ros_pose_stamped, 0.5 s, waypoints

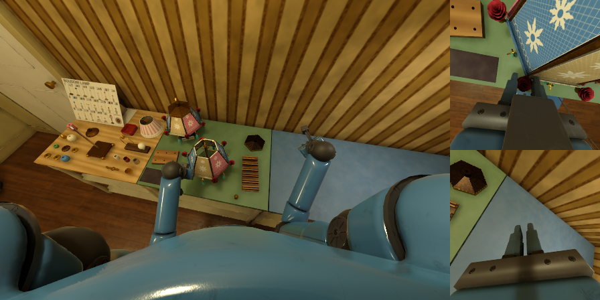R 489 -431 275, 60 -32 -74, 29 -77 57, 13. L 433 166 139, 34 -8 -94, -25 -97 0, 31. Base. Camera 99 -4 884, 54 -3 -84, -6 -100 0
right_pose: {position: {x: 0.4888, y: -0.4314, z: 0.2752}, orientation: {x: 0.902, y: 0.231, z: 0.269, w: 0.244}}
right_gripper: {position: 0.0129}
left_pose: {position: {x: 0.4328, y: 0.1661, z: 0.1389}, orientation: {x: 0.976, y: -0.125, z: 0.175, w: 0.021}}
left_gripper: {position: 0.0312}
base: {forward: 0.0000, left: 0.0000, turn_left: 0.000}

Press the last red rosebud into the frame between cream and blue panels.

right_pose: {position: {x: 0.4895, y: -0.4314, z: 0.2756}, orientation: {x: 0.902, y: 0.231, z: 0.269, w: 0.244}}
left_pose: {position: {x: 0.4330, y: 0.1662, z: 0.1315}, orientation: {x: 0.976, y: -0.125, z: 0.175, w: 0.021}}
left_gripper: {position: 0.0222}
base: {forward: 0.0001, left: -0.0001, turn_left: 0.000}
